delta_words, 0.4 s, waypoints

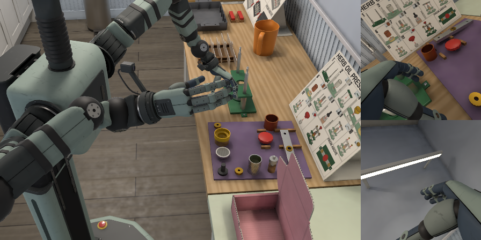R 57 428 603, 87 -11 48, 40 -42 -81, 81, tips 13 -10 103, 18 89 104, 3 90 105, -11 90 102. L 162 917 1212, -2 93 -36, -100 -1 1, 73, tips 13 4 105, 20 -83 105, 5 -82 105, -8 -34 55. Base. Camera 1032, -1 65 76, 100 1 0

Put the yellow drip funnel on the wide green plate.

R right 0 tipaway 0 L left 10 down 24 near 115 tipnear 22 cw 5 open 1t500500500i500500500m500500500r500500500 B500500500
